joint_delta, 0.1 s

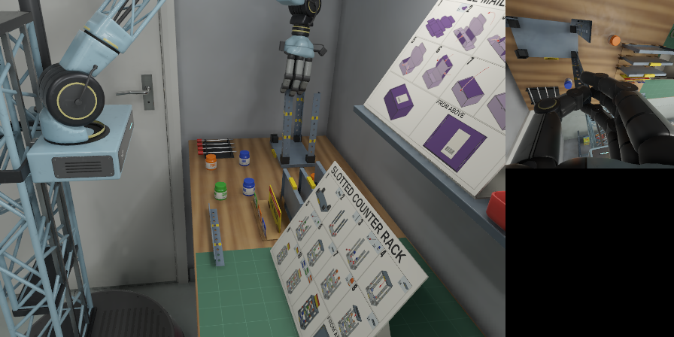R joints -25 38 4 80 -10 74 121, 704 297 1104, -13 -21 -97, 3 -98 20, 0, tips 0 -11 175, 30 -8 173, 0 8 179, -30 -8 172. Torso joints 547. Base. Camera 349 -1068 1509, 15 88 -45, 99 -15 3

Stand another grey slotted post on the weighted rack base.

R496512500483498509498500t500516492i500500500m500475488r500501500 B500500500
